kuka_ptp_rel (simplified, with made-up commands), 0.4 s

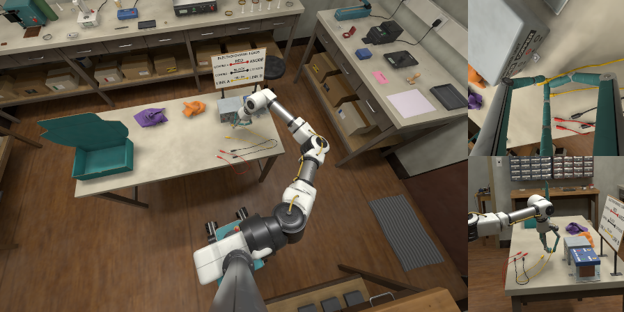R joints 68 55 -60 79 -98 76 17, 670 -276 879, 27 26 -93, -96 -1 -28, 10, tips 0 -8 199, 12 6 167, -9 8 201. Torso joints 318. Base. Camera 86 -31 1820, 37 -15 -92, -38 -93 0

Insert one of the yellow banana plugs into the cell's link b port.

PTP_REL {A1 -1.16, A2 6.44, A3 1.95, A4 3.90, A5 -1.79, A6 -8.29, A7 -23.86}
GRIP(0.0)
